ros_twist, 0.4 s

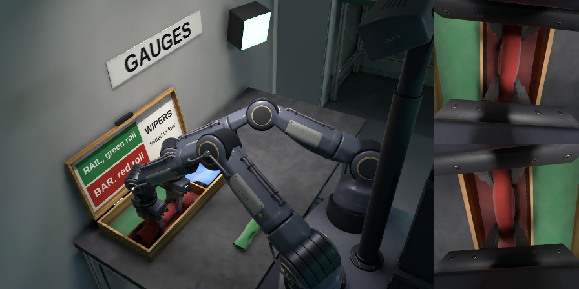R 603 84 43, 0 12 -99, 100 -1 0, 28. L 604 179 43, 0 -12 -99, -100 1 0, 29. Base. Camera -132 771 1068, 48 -62 -62, -82 -57 -7

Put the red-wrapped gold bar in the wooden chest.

right_twist: {linear: {x: -0.014, y: -0.001, z: -0.032}, angular: {x: 0.00, y: 0.00, z: 0.00}}
right_gripper: {position: 0.019}
left_twist: {linear: {x: -0.016, y: 0.000, z: -0.029}, angular: {x: 0.00, y: 0.00, z: 0.00}}
left_gripper: {position: 0.019}
cmd_vel: {linear: {x: 0.000, y: 0.000}, angular: {z: 0.000}}
